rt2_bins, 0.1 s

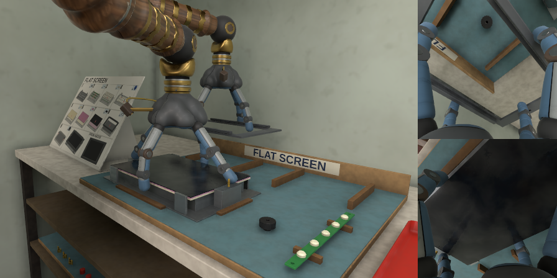R 527 28 827, 1 0 -100, 98 20 1, 177, tips 0 -98 179, 146 0 157, 0 98 179, -145 0 159. L 793 169 907, 0 0 -100, -100 -8 0, 195, tips 0 108 179, 115 0 177, 0 -107 179, -115 0 177. Camera 145 -500 1026, 66 73 -18, 75 -67 2

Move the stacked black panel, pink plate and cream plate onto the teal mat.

0 128 128 128 128 128 128 44 128 133 129 125 128 130 128 116 130 130 128 129 128 128 128 128 128 128 20 128 128 128 128 128 128 128 128 128 128 128 128
